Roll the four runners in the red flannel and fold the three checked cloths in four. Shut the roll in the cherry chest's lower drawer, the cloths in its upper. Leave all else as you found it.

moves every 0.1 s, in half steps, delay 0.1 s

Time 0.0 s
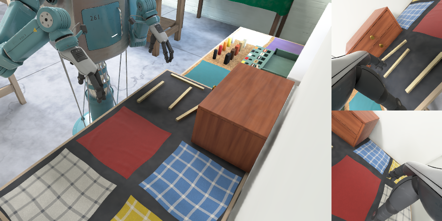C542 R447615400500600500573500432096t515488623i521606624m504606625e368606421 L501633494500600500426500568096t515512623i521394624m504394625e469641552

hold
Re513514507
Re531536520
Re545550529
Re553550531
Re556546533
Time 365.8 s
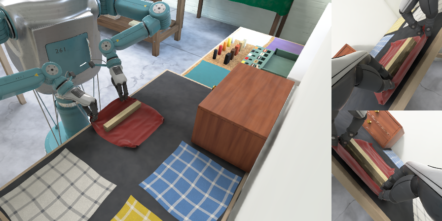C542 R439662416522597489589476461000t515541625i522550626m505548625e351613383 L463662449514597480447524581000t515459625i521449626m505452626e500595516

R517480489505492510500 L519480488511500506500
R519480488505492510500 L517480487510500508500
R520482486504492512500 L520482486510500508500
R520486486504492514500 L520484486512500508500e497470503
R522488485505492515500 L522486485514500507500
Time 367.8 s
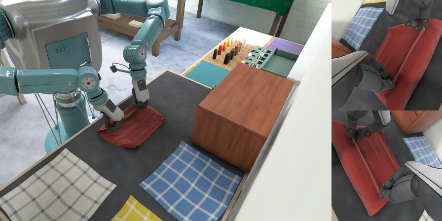C542 R457662403472596507593529478000t515542625i522550626m505548625e378599386 L481662435484596524448471580000t515459625i521449626m505452626e497586510

hold
hold
hold
hold
hold
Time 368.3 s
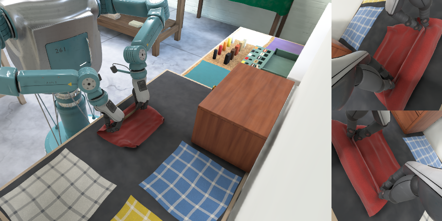C542 R457662403472596507593529478000t515542625i522550626m505548625e378599387 L481662435484596524448471580000t515459625i521449626m505452626e497586510

hold
hold
hold
hold
hold
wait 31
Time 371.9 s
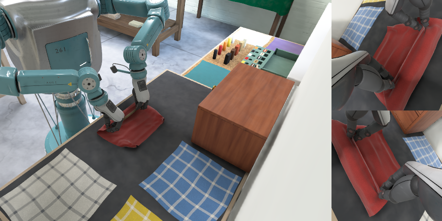C542 R457662403472596507593529477000t515542625i522550626m505548625e378599387 L481662435484596524448471580000t515459625i521449626m505452626e497586510

hold
R503502499 L503502499
R505502498t503525488i497483492m500494496 L504502495t504475488i498517492m500507495
R507502498498500499500t501507496i499499498m499505499 L504502495t502493496i500502498m499495498
R507502498t500492499i499510500m499513500 L504502495498500499500t501507499i500491499m500487499
R507504498t500489500i499514501m500514501 L505502493t500510500i499488500m500486500
R507502498501500498500t500487501i499511500m500512501 L505502493498500499500t500512501i499488500m500489501
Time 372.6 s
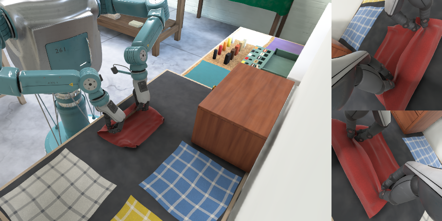C542 R459662403472596506593528477000t515542623i522554625m504553624e379600387 L482662434485596524448471581000t515459624i522447625m504447624e497586510

Rt500494500i500504499m500504500 Lt500506500i499495500m500496500
Rt500499500
Ri500499500m500499500 Li500501500m500501500
hold
hold
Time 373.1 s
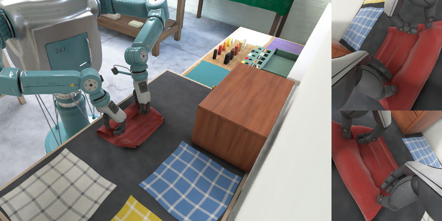C542 R460663402473596506593527477016t515531624i521563625m504563625e380600387 L483663434485596523448472581017t515469624i521437625m504438625e497587509

R502502501 L501502498499500497500
R505502498499500497500 L503502497
R506502494499500496500 L506502496496500499500
R509502493498500493500 L510502495494500498500
R509506493498500493500 L511506493493500495500
R508508494498500493500 L511508493493500495500
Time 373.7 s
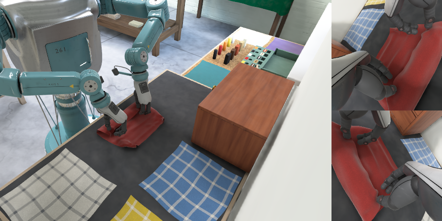C542 R461663401476597505594525477016t515531624i521563625m504563625e379601387 L484663433487597521448475581016t515469624i521437625m504438625e497587510

R509510493497500490500 L508508494493500495500
R509510493497500490500 L508508494491500495500
R508508494498500489500 L508510494491500495500
R508506494498500489500 L508508494492500493500
R508502494498498489500 L508502494490500492500
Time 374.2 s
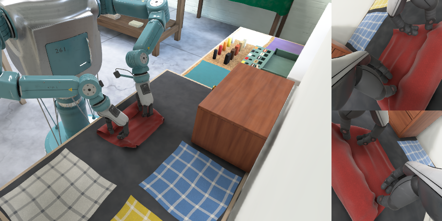C542 R464665399484599503596516477016t515531624i521563625m504563625e378603387 L487665431491599514447483583016t515469624i521437625m504438625e498589511

R507496492498500489500 L510496495489500494500e504494508
R506484494498500489500e489490494 L508484496489500494500
R503472497498500489500 L505470498491500495500
R495460502497500490500 L497462503491500495500
R488460509497500490500 L488460509491500495500
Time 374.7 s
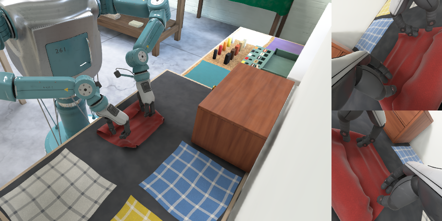C542 R466663398494600501597506477016t515531624i521563625m504563625e375602385 L489663429497600505446494584016t515469624i521437625m504438625e499587513

R488466509498500493500 L487466508493500495500
R490478505499500496500 L491478507497500497500
R495490502 L497490503
hold
hold
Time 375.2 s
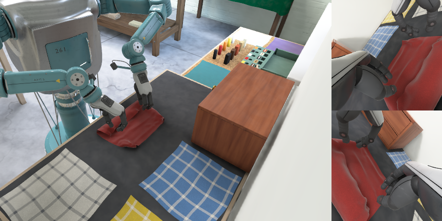C542 R464655399500600499597500477016t515531624i521563625m504563625e370600384 L487655431500600500446500584016t515469624i521437625m504438625e500584516

L500500500
Rt500497500i500503500m500503500 Lt500504500i500496500m500496500
R497500503t500491500i500508500m500509500 L497500503t500509500i500491500m500490500
R494502506500502500500t500486500i500513500m500513500 L494502506500498500500t500514500i500486500m500485500
R490502511500506500500t500483500i500516500m500516500 L490502511500494500500t500516500i500484500m500484500
R486504514500506500500 L486504516500494500500i500489500
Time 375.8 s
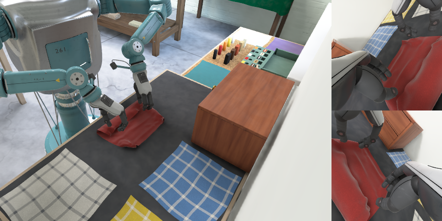C542 R463655400500600499597500476032t515523624i521570625m504571625e370600383 L486655431500600500445500584034t515477624i521429625m504428625e500584516

R483504517500506500500 L483504517500494500500
R481504519500508500500 L483504519500492500500
R481504517500508500500i500501500 L483504519500492500500e500496500
R481504517500508500500 L483504519500494500500e500496500
R481504517500508500500 L483504519500494500500e500500500
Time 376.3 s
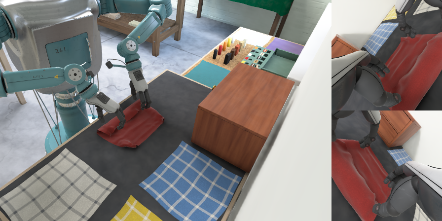C542 R459656405500600499595499470056t515511624i521582625m504582625e368601383 L482656436500600500440500580056t515489624i521418625m504418625e500584517

R483504517500506500500 L483504519500492500500e500502500
R483506517500506500500 L483506517500492500500e499502497
R484508516500506500500 L486508514500494500500
R490512509 L490512509
R496516505 L497516503
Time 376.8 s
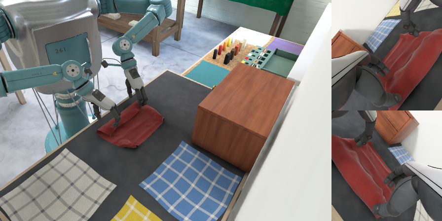C542 R454658409501600499593499464056t515511624i521582625m504582625e366602383 L478658441500600500435501576056t515489624i521418625m504418625e500584517

R500518500 L497518501502500501500
R498518499 L497518501
R497516501e502500501 L500516500
R500516500 L500516500
R502514501 L500516500
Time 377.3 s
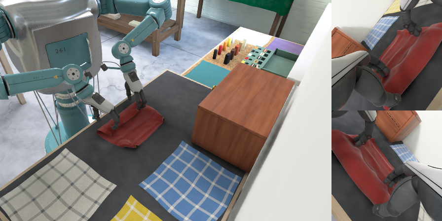C542 R453662409500600499593499463056t515511624i521582625m504582625e366604383 L477662441500600500435500576056t515489624i521418625m504418625e500587516

R499516502 L499516502
R497514501 L497514501
R495512502 L497512503
R494510504 L494510504
R494510504 L494510504
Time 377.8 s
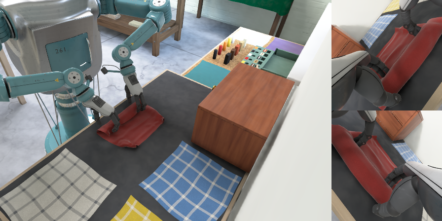C542 R453666410501600499593499464056t515511624i521582625m504582625e366606383 L477666442500600500435500576056t515489624i521418625m504418625e500590516

R494508504 L494508504
R494506504 L494506504
R494502504 L494502504
R495502502 L495502502
hold
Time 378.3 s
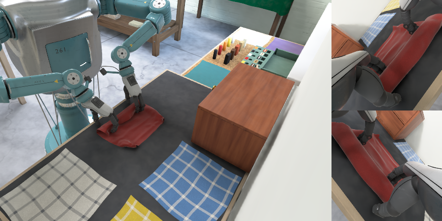C542 R451668411501600499593499464056t515511624i521582625m504582625e366607383 L475668443500600500435500576056t515489624i521418625m504418625e500591515

hold
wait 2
R503498499 L502498501
R503496499 L503496499e500490500
R505488498 L505490498
R506482496 L506482494
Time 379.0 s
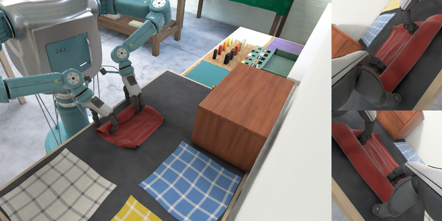C542 R451667411501600499593499464056t515511624i521582625m504582625e366607383 L475667443500600500435500576056t515489624i521418625m504418625e500591515

R508472494 L509472493
R511464493 L511464493
R514460490 L514460490498500499500
R520460486499500497500 L520458486497500497500
R528462480498500495500 L528460480495500496500e498474506
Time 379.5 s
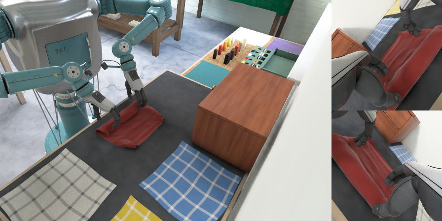C542 R454659409501600499593499464056t515511624i521582625m504582625e367603383 L478659441501600499435501576056t515489624i521418625m504418625e500586517

R531464477496500492500 L531464477494500494500
R528472482498500493500 L528472482494500494500
R517482487498500493500 L519482488
R509490493 L511490493498500499500
hold
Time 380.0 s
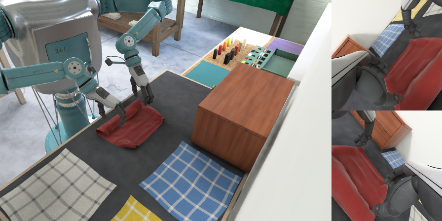C542 R461651404507600497593493464056t515511624i521582625m504582625e369600383 L485651436505600495435506576056t515489624i521418625m504418625e500582518

L500500500
hold
Rt500503500i500497500m500497500 Lt500496500i500503500m500503500
R503500497499496502500t500506500i500495500m500495500 L503500499501504498500t500494500i500508500m500508500
R508500494497488501500i500495500m500495500e503490499 L508500496501512496500i500505500m500505500
R514500490494480500500t500505500i500495500m500495500e503488499 L517500493502520494500t500496500i500505500m500505500
R518500485494472500500t500504500i500495500m500495500 L522500491502528494500t500496500i500504500m500504500
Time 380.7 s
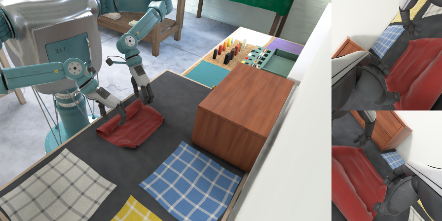C542 R462651403506600496594493467047t515516624i521578625m504578625e369599383 L486651436506600495438507578046t515484624i521424625m504424625e500581519

R521498484493468502500t500504500i500496500m500496500 L523500489502532494500
R521500484491466501500t500499500i500499500m500499500 L525500490503532492500t500497500e502490513
R523502483491466501500t500508499i500494499m500497499 L527500490505534493500t500494499i500504499m500502499
R523500483491466501500t500501500i500499500m500499500 L525500490505534493500t500500501i500501500m500501500
R523500483491466501500t500507499i500495499m500497499 L525500490505534493500t500496500i500503500m500502500
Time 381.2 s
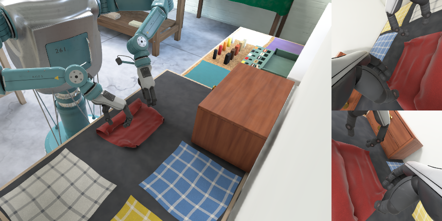C542 R467651399507599491600492496037t515520624i521572625m504573625e370597384 L492651433511599496463507593036t516479624i521428625m504428625e501580522

R523500483492468499500t500499500i500502500m500501500 L525500490503534492500t501486497i500509498m500505499
R522498485492468499500 L525500490503534492500t500501500i500498500m500499500
R521500484491466501500 L525502490503534492500t499505501
R521504484491466501500 L522504491503534492500
R518508485492466499500 L520506490503534492500
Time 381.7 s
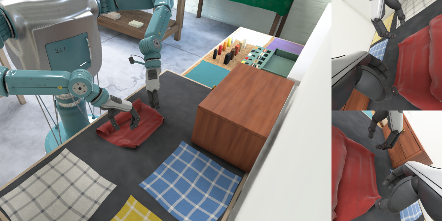C542 R473651395510599486596494527035t515522624i521572625m504572625e375597385 L499651430516599495494506600031t515476624i521430625m504429625e501579523

R515512488494466498500 L516510491503534492500t500501500
R512514489494466500500 L514514490501534492500e501516492
R514516490492466499500 L514516490500534494500
R514514490492466499500 L516514491500534494500
R512516489492464499500 L515516493501534492500
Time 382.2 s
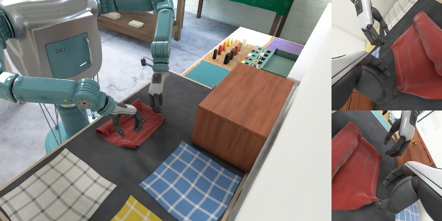C542 R478654391515597484583496555035t515522624i521572625m504573625e381603388 L503654427520598491525504597036t515478624i521428625m504428625e501582521

R512516489492466497500 L513516492501534492500
R512516489492468497500 L512516491500534494500
R512518491494470500500 L511518493500530494500
R508522494496478501500 L510522495501522496500
R506526496496488499500 L506526496501512496500
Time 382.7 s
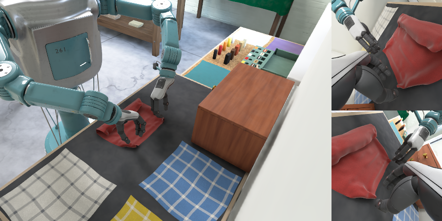C542 R481658389521596484563499578035t515522624i521572625m504573625e390607394 L507658425522596485553501585036t515478624i521428625m504428625e502594519

R503530497 L503530497501506498500
R501532498 L500530500
R501524498500500500500 L502524501
R500514500 L500516500
R500508500 L500508500
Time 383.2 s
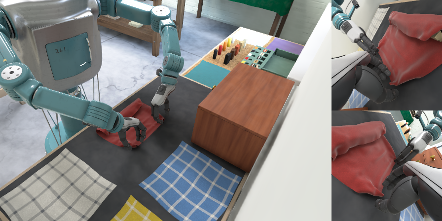C542 R482665388523596483558500581035t515522624i521572625m504573625e394610398 L508666424522596485558500582036t515478624i521428625m504428625e501600517

hold
hold
hold
R500502500 L500502500
R503506499 L503506499
R503508499 L503510499
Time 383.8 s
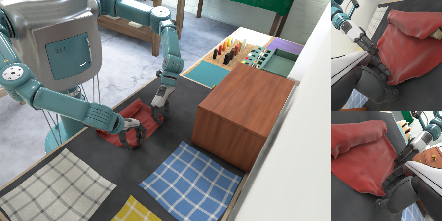C542 R482667388523596483558500581035t515522624i521572625m504573625e394611398 L508667424523596484558500582036t515478624i521428625m504428625e501601517

R503508499 L501508498
R501506498 L501506498
R503508499
L503506499
R501508498i500501501 L503508499i501499501
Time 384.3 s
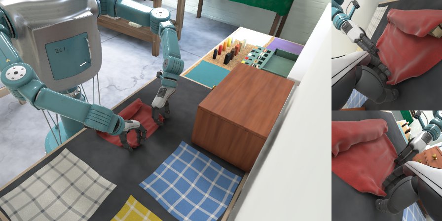C542 R483668388523596484558500581035t515522624i521571625m504573625e395611399 L508668424522596484558500582035t515478624i521428625m504428625e500602517

hold
Ri500502501
R501510498 Li500498501
hold
Ri500503501 Li500497501
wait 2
Rt500504500i500496500m500496500 L501510498t500495500i500505500m500504500
R503510499
R504510499i500495500m500496500 L501510498i500506500m500504500
R503510499t500503500i500495500m500496500 L503510499t500496500i500506500m500504500
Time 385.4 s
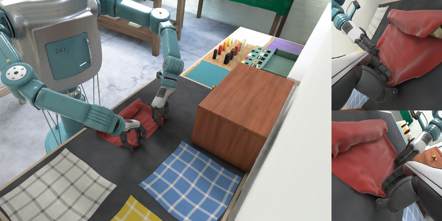C542 R483668388524596484558499582029t515525624i521569625m504570625e396612400 L508668424522596484558501582029t515475624i521432626m504431625e500603516

R501510498m500496500 L503510499t500496500i500507499m500504500
R501510498t500503500i500495500m500496500 L503510499t500496500i500507499m500504500
R501510498t500503500i500495500m500496500 L503510499t500496500i500507499m500504500
R501510498t500503500i500495500m500496500 Lt500496500m500504500
R501510496t500503501i500494500m500496501 L502508501t500496500i500505500m500504500
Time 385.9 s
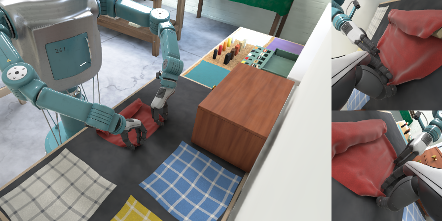C542 R484668389523596484558499581020t515528624i521564626m504564625e396612400 L507668423522596484558501582017t515469624i521438625m504437625e500603516

R501512496t500503500i500494499m500496500 L500508500t500496500i500505500m500504500
R501512498t500504500i500493499m500495500 L501510498t500496500i500506500m500504500
R501512498t500505500i500493500m500495500 L501510498t500496500i500507499m500504500
Rm500495500 Lt500496500i500507499m500505500
Rt500504500i500493499m500495500 Lt500496500i500507499m500505500
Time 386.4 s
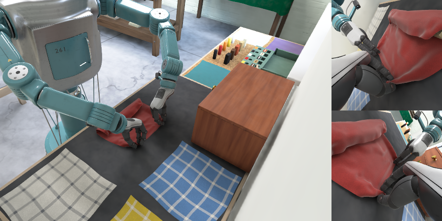C542 R484668390524596484558499581009t516534624i521558626m504557625e397612400 L507668422522596484558500582005t515463624i521444626m504443625e499603515

Rt500505500i500491499m500495500 Lt500496500i500505499m500505500
Rt499505500m500495500 Lt500495500i500506499m500505500
Rt499505500i500493499m500494500 Lt500493499m500505500
Rt500507500 Lt500492499i500502499m500505500
Rt500508500i500496499 Lt501483494i499512496m500504498
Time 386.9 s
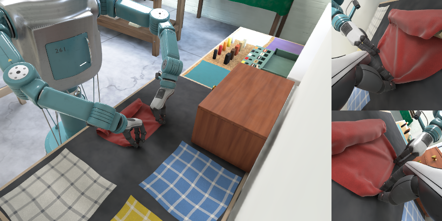C542 R485668390524596484558499581000t515538625i521552626m504549626e397612400 L507668422522596484558500582000t515461625i521448626m504451625e499602515

Rt500506498i500495498 Lt503469486i498521490m501508495
Rt502519493i499486495m500495497 Lt506458477i496529485m501511493
R497508497t504534485i497476489m501490494 L501506503
R494504498t506543477i495470484m502487492 L499502504
R492492499 L496492505501500498500
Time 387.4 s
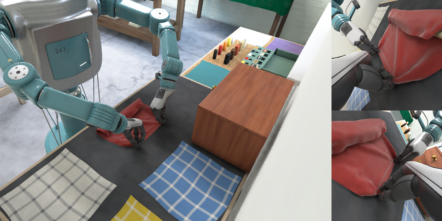C542 R484668390523596484558499581000t513541625i522551626m504546625e397612400 L507668422522596484558500582000t514458625i522449626m505455623e499602515

R489480502497500501500 L494478506
R490468505496500499500t507535481i495474486m502489493 L492468506499500496500t505463480i496527486m500507495
R487466506497500497500t507535481 L488466509498500495500t504469485i496523489m500505497
R487468508495498496500t508537479i495473485m502487492 L487466508496500494500t503475489i497518492m500503498
R487468508496498494500 L488468511496500494500t503478491i497517493m500502499
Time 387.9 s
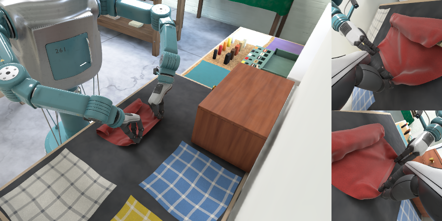C542 R482662391524595482558501581000t512546624i522550625m504547626e391610395 L505662423525595483558499582000t514458625i522448626m505456623e501598518

R488472509496500494500 L488474509496500494500t503479492i497516493e505470515
R492482506498500495500t507533482i495475486m501488492 L492482506498500495500t502478491i495517493m500503498
R495492502t507536479i495473484m501487491 L494490504t503476489i492515493m500505497
Lt504472487i492517492m500506496
R498500499i495472485 L502500501t505469485i493521490m501508496
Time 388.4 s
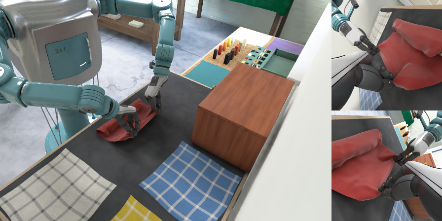C542 R480656392528593479558501582000t513547624i523550626m504548626e385608391 L502656425530593480558499582000t514456624i526450626m504454624e502591521

Rt506530485i495476488m501488493 Lt505477489i495519491m501506497
Rt505523490i496481491m501490495 Lt505483493i497516493m502503498
Rt504517493i497485493m501493496 Lm502504498
Ri497485494m502493497
hold
